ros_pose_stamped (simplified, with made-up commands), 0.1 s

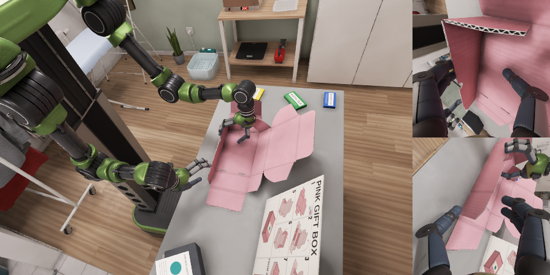R 438 -145 959, 49 66 -57, 43 39 82, 71, tips 0 -45 145, 12 43 147, -12 44 147. L 518 65 926, -57 -19 -80, 82 -8 -57, 78, tips 0 48 145, 12 -46 146, -12 -48 146. Base. Camera 709 -564 1769, -28 57 -78, 96 21 -19
right_pose: {position: {x: 0.4384, y: -0.1447, z: 0.9591}, orientation: {x: 0.327, y: 0.823, z: 0.448, w: 0.121}}
right_gripper: {position: 0.0712}
right_thumb: {thumb_x: 0.0000, thumb_y: -0.0447, thumb_z: 0.1454}
right_index: {index_x: 0.0115, index_y: 0.0435, index_z: 0.1465}
right_middle: {middle_x: -0.0115, middle_y: 0.0437, middle_z: 0.1468}
left_pose: {position: {x: 0.5178, y: 0.0653, z: 0.9264}, orientation: {x: -0.675, y: -0.665, z: 0.287, w: 0.141}}
left_gripper: {position: 0.0779}
left_thumb: {thumb_x: 0.0000, thumb_y: 0.0480, thumb_z: 0.1452}
left_index: {index_x: 0.0115, index_y: -0.0463, index_z: 0.1463}
left_middle: {middle_x: -0.0115, middle_y: -0.0477, middle_z: 0.1464}
base: {forward: 0.0000, left: 0.0000, turn_left: 0.000}

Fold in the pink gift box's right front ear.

right_pose: {position: {x: 0.4438, y: -0.1406, z: 0.9511}, orientation: {x: 0.250, y: 0.849, z: 0.456, w: 0.098}}
right_gripper: {position: 0.0715}
right_thumb: {thumb_x: 0.0000, thumb_y: -0.0444, thumb_z: 0.1454}
right_middle: {middle_x: -0.0115, middle_y: 0.0441, middle_z: 0.1468}
left_pose: {position: {x: 0.5183, y: 0.0654, z: 0.9179}, orientation: {x: -0.669, y: -0.664, z: 0.296, w: 0.152}}
left_gripper: {position: 0.0870}
left_thumb: {thumb_x: 0.0000, thumb_y: 0.0650, thumb_z: 0.1442}
left_index: {index_x: 0.0115, index_y: -0.0447, index_z: 0.1462}
left_middle: {middle_x: -0.0115, middle_y: -0.0338, middle_z: 0.1456}
base: {forward: 0.0000, left: -0.0001, turn_left: 0.000}
